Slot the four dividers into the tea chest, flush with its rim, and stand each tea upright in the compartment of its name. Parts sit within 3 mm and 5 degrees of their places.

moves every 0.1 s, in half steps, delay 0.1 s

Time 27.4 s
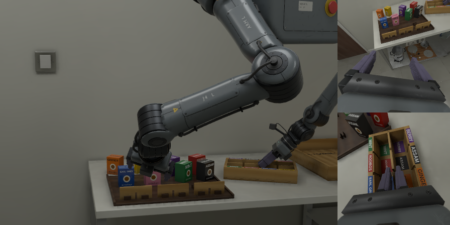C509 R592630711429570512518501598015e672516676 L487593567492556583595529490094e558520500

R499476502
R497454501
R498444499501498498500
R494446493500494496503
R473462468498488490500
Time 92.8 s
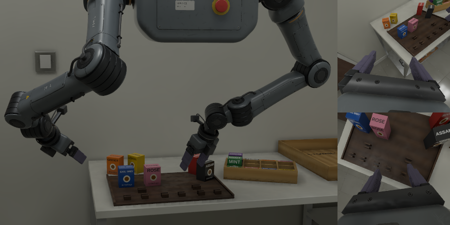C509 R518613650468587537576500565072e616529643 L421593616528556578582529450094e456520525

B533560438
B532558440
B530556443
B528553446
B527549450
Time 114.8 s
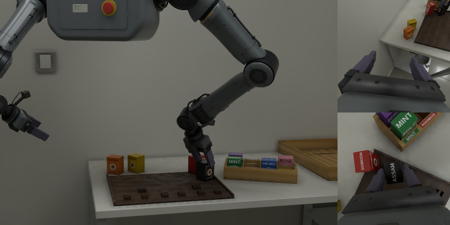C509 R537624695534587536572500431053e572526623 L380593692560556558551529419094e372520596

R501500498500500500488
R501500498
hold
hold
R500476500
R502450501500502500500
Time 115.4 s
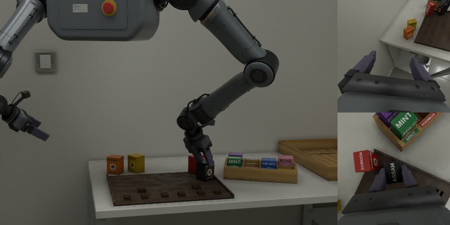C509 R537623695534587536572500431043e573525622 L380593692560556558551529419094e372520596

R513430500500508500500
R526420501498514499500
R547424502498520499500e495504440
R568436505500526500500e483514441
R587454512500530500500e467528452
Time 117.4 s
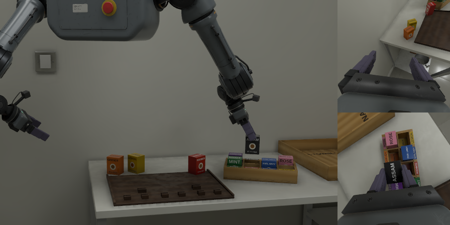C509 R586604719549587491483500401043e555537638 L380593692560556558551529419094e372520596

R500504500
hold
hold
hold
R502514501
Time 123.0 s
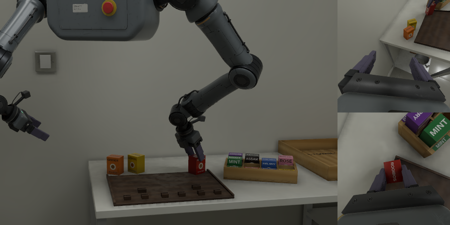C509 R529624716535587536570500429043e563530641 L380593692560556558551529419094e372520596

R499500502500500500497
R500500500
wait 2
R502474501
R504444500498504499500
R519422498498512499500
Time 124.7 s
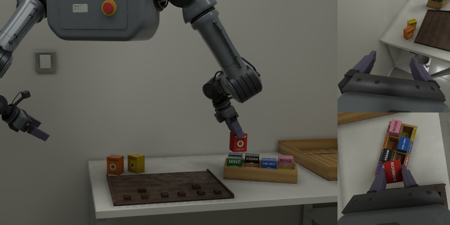C509 R575599708549587508517500401043e558538619 L380593692560556558551529419094e372520596

R551514490500536500500
R535514492500536500500
R521514492500534500500
R511514496501526498500
R503512497501516498500
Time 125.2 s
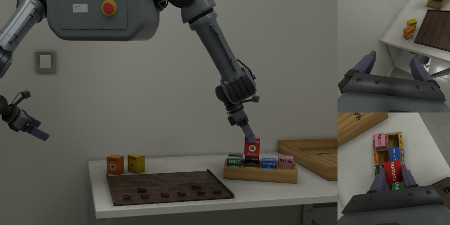C509 R583603706549587493486500401043e555539624 L380593692560556558551529419094e372520596

R501508498498508499500
R500506500
R500504500
hold
R500500500
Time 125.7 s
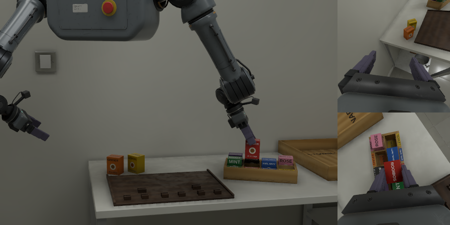C509 R584605706549587490482499402043e554539625 L380593692560556558551529419094e372520596

hold
R500502500
R500514500
R499526502503502499500
R499532502
R500534500
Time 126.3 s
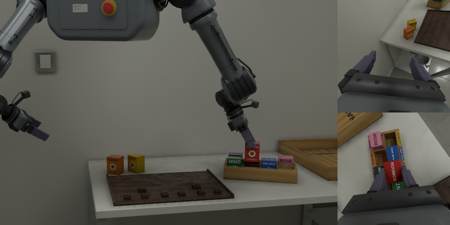C509 R583610706549587491481500402043e556538626 L380593692560556558551529419094e372520596

R500540500
R500542500e500498509
R500540500
R498538499
R499530502
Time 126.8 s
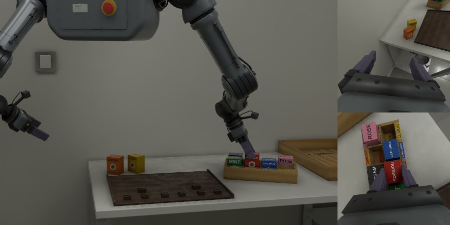C509 R584621706549587491481500402043e557537629 L380593692560556558551529419094e372520596

R500522500500500500504
R498512499
R498504499
hold
hold
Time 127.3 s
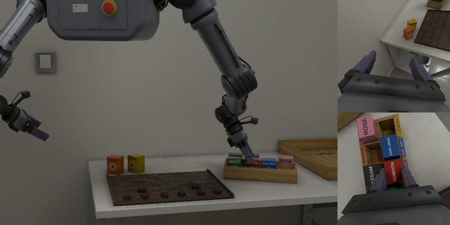C509 R583624706549586491481500402047e556537631 L380593692560556558551529419094e372520596

hold
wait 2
R500474500
R500450500500498500500
R499454502500490500500
R497470503500478500500
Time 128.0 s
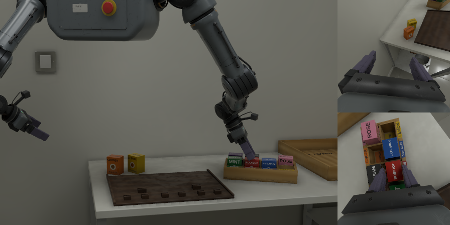C509 R583617706549587492483501402047e557538627 L380593692560556558551529419094e372520596

R489484504500470500500
R481490507500464500503
R472494509500462500500
R465494510500462500500
R454494510500462500500
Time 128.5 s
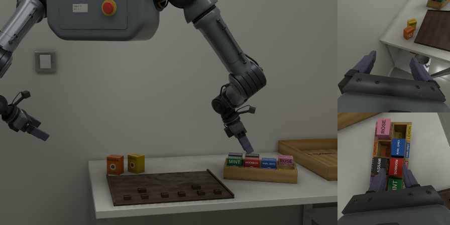C509 R578613708550587507514500401047e564533622 L380593692560556558551529419094e372520596

R444496512501462498500
R434498514500462500500
R427498515500464500500
R415498516500462500500
R409498515500462500500
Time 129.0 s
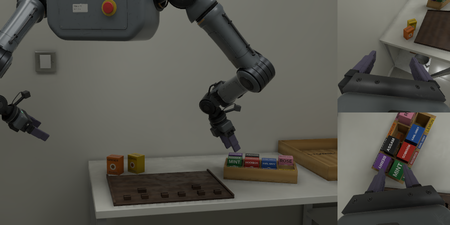C509 R561612712545586525548500412050e569529624 L380593692560556558551529419094e372520596

R411498516500462500503
R416500514500462500500
R423500513500462500500
R433500511500462500500
R438500511502462501500e504490520
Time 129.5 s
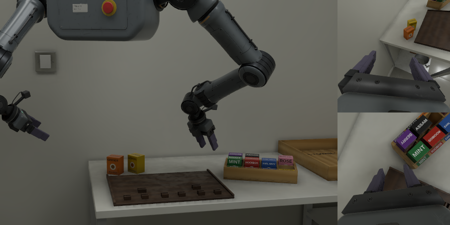C509 R538612716533586539577500436053e571526632 L380593692560556558551529419094e372520596

R438500511502462501500e500492520
R436500510500462500500e500492524
R436498510500462500500
R438500511500464500500
R437500508499464502503
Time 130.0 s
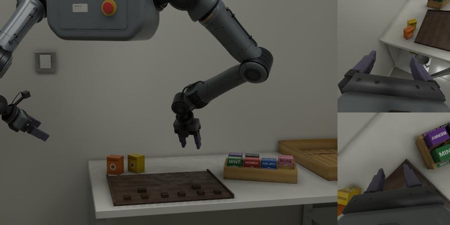C509 R520612719517586549594500467053e570524639 L380593693560556558551529419094e372520596

R435500507499462502500
R434500509500462500500
R420500511502462501500
R405500511502462501500
R403502510500462500500
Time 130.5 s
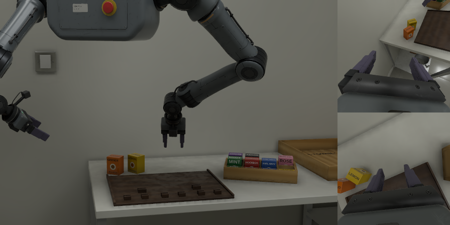C509 R503612721500586552600500499056e567524645 L381593692560556558551529419094e372520596

R412502510500462500500
R422502508500462500500
R430504508500462500503
R438506505500462500500
R447506504499462502500
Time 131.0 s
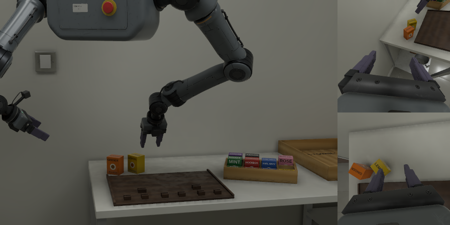C509 R479613724482585549594500535056e558525656 L380593692560556558551529419094e372520596

R457508502499462502500
R464506501500462500500
R471506500500464500500
R481508498500466500500
R492508498500474500500
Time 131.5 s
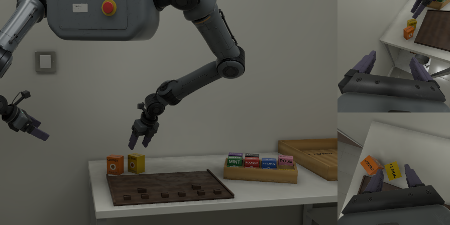C509 R467615725465585538573500568059e553522665 L380593692560556558551529419094e372520596

R498510499500484500500
R498510499499492502500
R498506499
R500504500
R500502500
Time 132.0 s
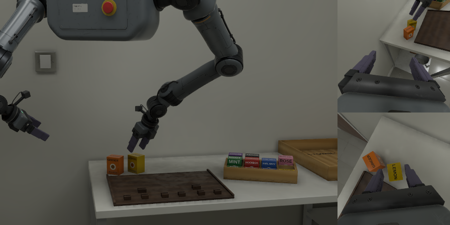C509 R466617724460585534565501576059e552522666 L380593692560556558551529419094e372520596

hold
hold
R500520500503500499500
R503540499503502499494
R502540496
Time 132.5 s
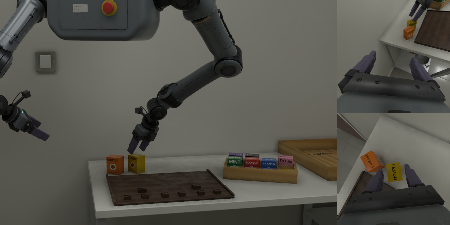C509 R467622724461585535566499575059e550524665 L380593692560556558551529419094e372520596

R501530498
R499516502
hold
hold
R503500499500500500488
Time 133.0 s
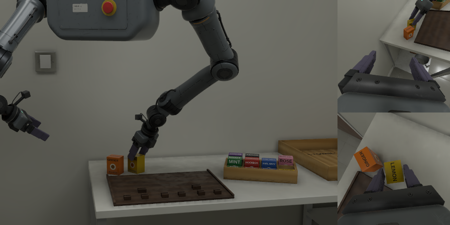C509 R466626724461585535566499575053e548525665 L380593692560556558551529419094e372520596

hold
R500500500
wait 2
R502474501500504500500
R504446500500512500500
R517428501500522500500
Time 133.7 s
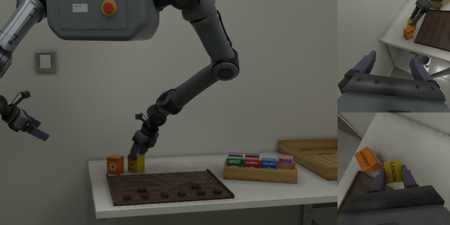C509 R467624724461585536567500574043e550525665 L380593692560556558551529419094e372520596

R529424500500532500500
R546430497500536500500
R559440496500536500500
R573454494500536500500
R581464491500536500500
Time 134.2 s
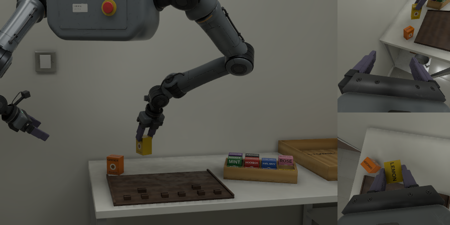C509 R479603723474585546587500549043e565519657 L380593692560556558551529419094e372520596

R591476489500536500500
R600484489500536500500
R605490487500536500500
R604494489500536500500
R601500487500536500500
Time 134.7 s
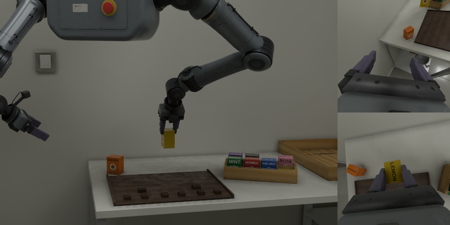C509 R502598720490585552598500520043e575515645 L380593692560556558551529419094e372520596

R598502488500536500500
R595500489500536500500
R592500487500536500500
R589500488500536500500
R589500488500538500500
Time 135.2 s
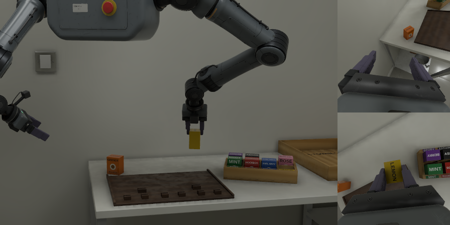C509 R532598716509585552598500482043e584509631 L380593692560556558551529419094e372520596

R587500487500538500500
R585500487500536500500
R583500488498536499500
R581500487499536497500
R580500489501536498500
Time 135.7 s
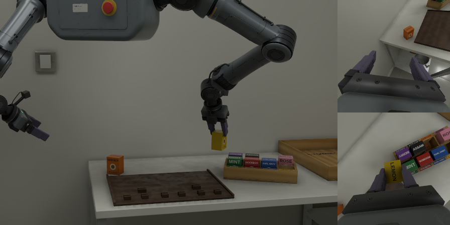C509 R553598713525585546588500452043e586507626 L380593692560556558551529419094e372520596

R579500486500538500500
R577500487500538500500
R578500488500536500500
R586500485500534500500
R594500482500536500500
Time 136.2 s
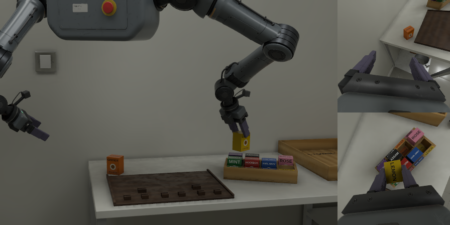C509 R577598709541585534564500423043e587506622 L380593692560556558551529419094e372520596

R596502483500536500500
R593504484498536499500
R585506484498536499500
R573506485500536500500e496504518
R561508486500536500500
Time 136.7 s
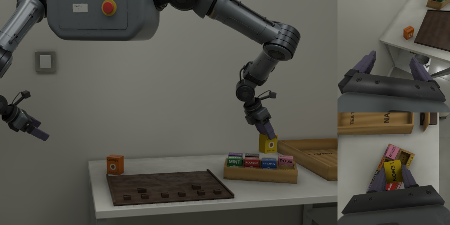C509 R602599704550585517533500406043e587506624 L380593692560556558551529419094e372520596

R553508489501536498500
R542512491501536498500
R533512491500536500500
R523512493500536500500
R516510494500534500500
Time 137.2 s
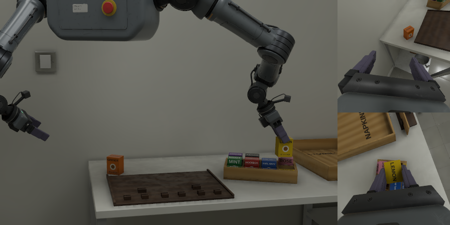C509 R615602701553585500499500400043e583511631 L380593692560556558551529419094e372520596

R507510494500526500500
R502508496498516499500
R501508498498508499500
R499506502
R499504502
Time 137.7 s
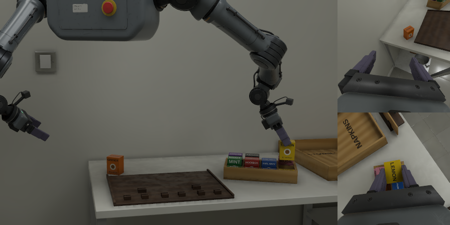C509 R616604700552585490482500402043e580514636 L380593692560556558551529419094e372520596

hold
hold
hold
R503514499
R503528499
R500534500
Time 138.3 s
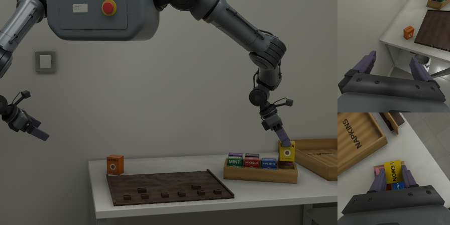C509 R616606700552585490482500402043e579514637 L380593692560556558551529419094e372520596

R499534502502500501500
R500538500
R500542496
R499540497
R500538500
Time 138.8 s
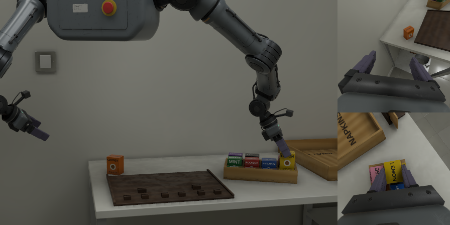C509 R617617699552585490481500402043e576518640 L380593692560556558551529419094e372520596

R500530500
R500522500501500498504
R500512500
hold
hold
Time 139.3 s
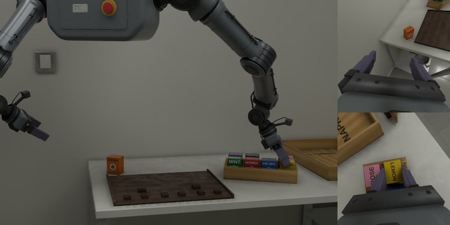C509 R617624699552585491481501402044e573520642 L380593692560556558551529419094e372520596

hold
hold
R500474500
R500450500499498502500
R501450503500490500500
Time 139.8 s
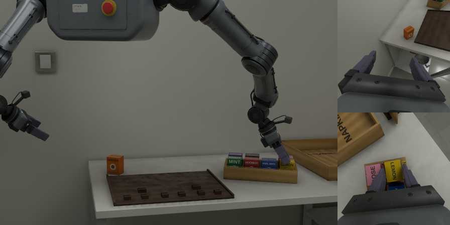C509 R616618700552585491482501402047e576518639 L380593692560556558551529419094e372520596

R497462503500480500500
R483474503500470500500
R472482507500466500500
R458486509500464500500
R447488511500462500503
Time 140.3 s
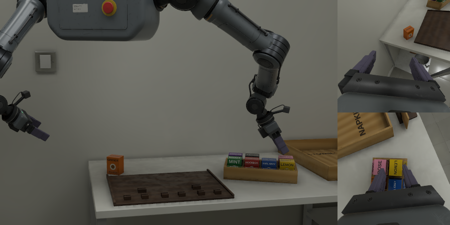C509 R611611701553585506510501400047e583512630 L380593692560556558551529419094e372520596

R433490511500462500500
R420492511499462502500
R408494513499464502500
R398496515500464500500
R398498515500464500500
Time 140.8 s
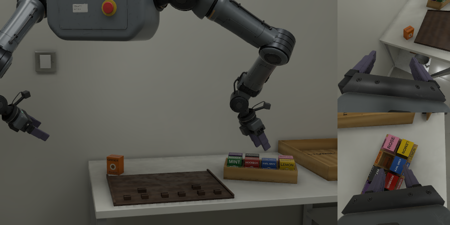C509 R588609705547585523544500410050e585509626 L380593692560556558551529419094e372520596

R402498512500466500500
R411498512500464500500
R417500512500462500500
R420500511500464500500
R420502511500464500503
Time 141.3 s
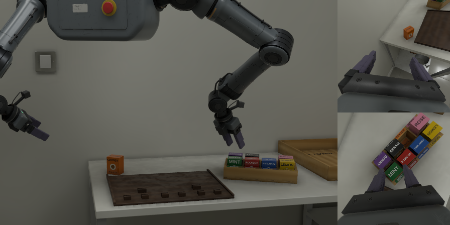C509 R565608708538585537569500428050e584510627 L380593692560556558551529419094e372520596

R418502511500462500500e499496522
R418500511502462501500e497496525
R421498510502462501500
R419500509500462500500
R418500511500464500500
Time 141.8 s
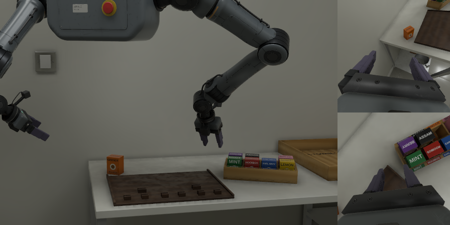C509 R543608711523585548590500457053e583509633 L380593692560556558551529419094e372520596

R418500511500464500500
R419500509499462502500
R418500506499462502500
R418500506500462500503
R417500508500464500500
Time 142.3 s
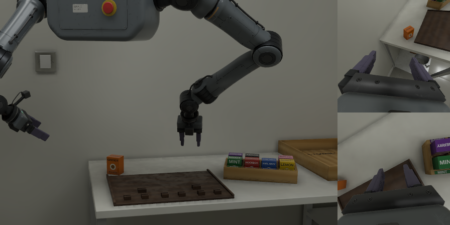C509 R518608714503585553600500495053e579512642 L380593692560556558551529419094e372520596

R417500508500464500500
R420500507500462500500
R419500504500462500500
R418500506500462500500
R418500506500464500500
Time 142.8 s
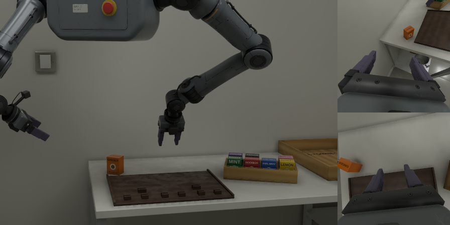C509 R497608715486585551596499527056e573514650 L380593692560556558551529419094e372520596

R416500505499464502500e466502546
R405500505499464502500
R395500509500464500503
R394504506500464500500
R401506505500464500500
